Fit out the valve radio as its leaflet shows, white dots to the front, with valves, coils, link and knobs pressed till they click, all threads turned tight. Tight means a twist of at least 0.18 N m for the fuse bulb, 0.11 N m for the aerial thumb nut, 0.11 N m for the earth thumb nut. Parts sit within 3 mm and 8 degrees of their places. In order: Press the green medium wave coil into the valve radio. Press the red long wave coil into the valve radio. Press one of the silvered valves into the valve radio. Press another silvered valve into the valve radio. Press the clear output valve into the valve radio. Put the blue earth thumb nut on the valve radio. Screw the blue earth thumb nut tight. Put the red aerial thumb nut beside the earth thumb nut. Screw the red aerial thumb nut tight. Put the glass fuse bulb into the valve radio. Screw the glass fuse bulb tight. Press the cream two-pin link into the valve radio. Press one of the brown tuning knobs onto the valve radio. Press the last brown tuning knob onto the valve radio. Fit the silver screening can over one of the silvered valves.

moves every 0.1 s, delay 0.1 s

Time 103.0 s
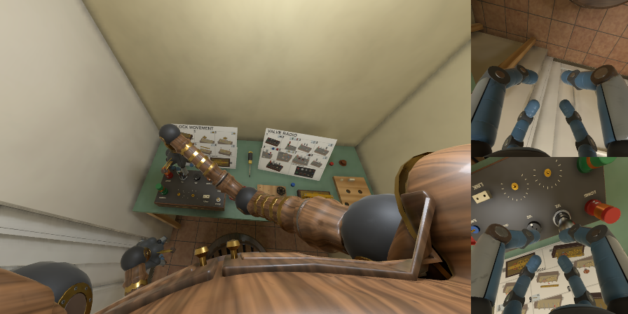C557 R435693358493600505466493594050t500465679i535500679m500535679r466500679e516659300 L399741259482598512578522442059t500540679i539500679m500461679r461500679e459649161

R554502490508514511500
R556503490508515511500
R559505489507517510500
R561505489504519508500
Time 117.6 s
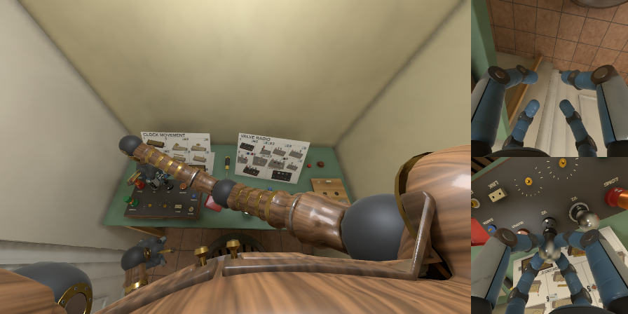C557 R402696343502600500467501594030t500475678i525500678m500524678r476500679e495644302 L399741259482598512578522442059t500540679i539500679m500461679r461500679e460649161

R502505500
hold
hold
hold
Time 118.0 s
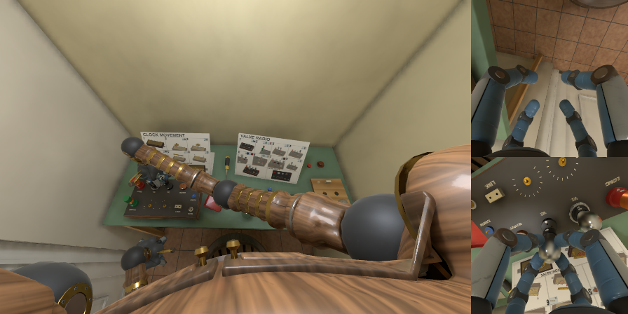C557 R402698344501600500467500594030t500475678i525500678m500524678r476500679e496645302 L399741259482598512578522442059t500540679i539500679m500461679r461500679e459649161

hold
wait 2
R503499499
R504499499
hold
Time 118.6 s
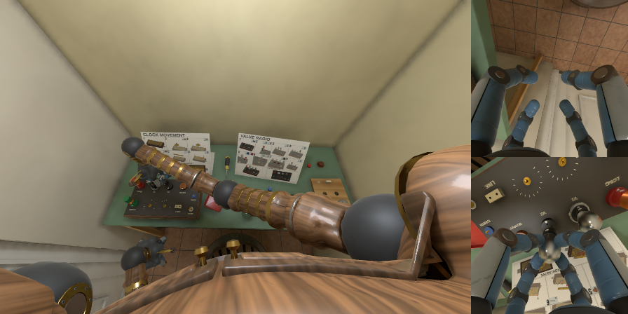C557 R402698344500600500467500594030t500475678i525500678m500524678r476500679e496645302 L399741259482598512578522442059t500540679i539500679m500461679r461500679e459649161

hold
hold
R500506499499499500500
R500513499499499499500
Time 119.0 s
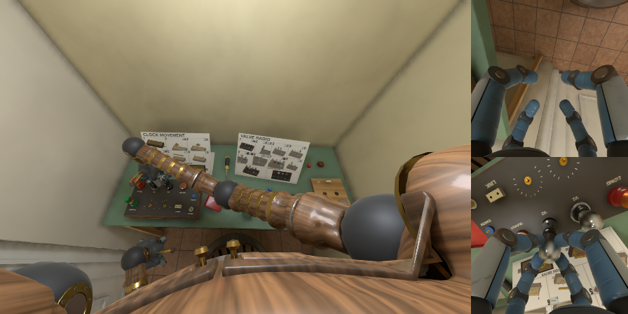C557 R402699344500600500467500594030t500475678i525500678m500524678r476500679e496646302 L399741259482598512578522442059t500540679i539500679m500461679r461500679e459649161

R501512499499499499500
R501508499t499517491i478498488r526499485
R502506499
R502506499
